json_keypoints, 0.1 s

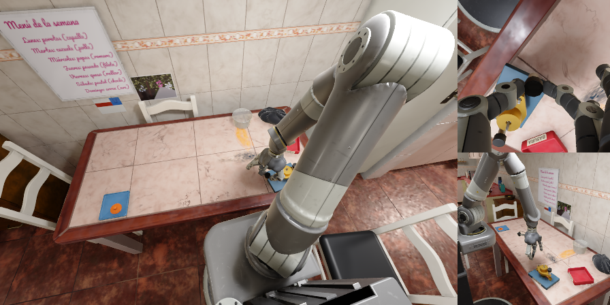R 368 -155 128, 0 0 -100, 85 53 0, 21, tips 0 -24 175, 30 94 176, 0 21 178, -30 95 176. Base. Camera 9 138 902, 56 -16 -81, -27 -96 0
{"arm": {"points": [368.0, -154.9, 247.7, 350.3, -166.2, 127.7, 385.4, -144.5, 127.6], "thumb": [0.0, -23.6, 175.4], "index": [30.3, 94.3, 176.2], "middle": [0.0, 21.0, 178.2], "ring": [-30.3, 94.5, 176.3]}, "base": [0.0, 0.0, 0.000]}

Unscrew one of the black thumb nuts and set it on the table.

{"arm": {"points": [367.1, -143.2, 209.6, 355.5, -148.8, 89.5, 379.0, -136.5, 89.6], "thumb": [0.0, -7.5, 169.6], "index": [30.3, 94.1, 176.3], "middle": [0.0, -5.0, 167.3], "ring": [-30.3, 94.0, 176.5]}}
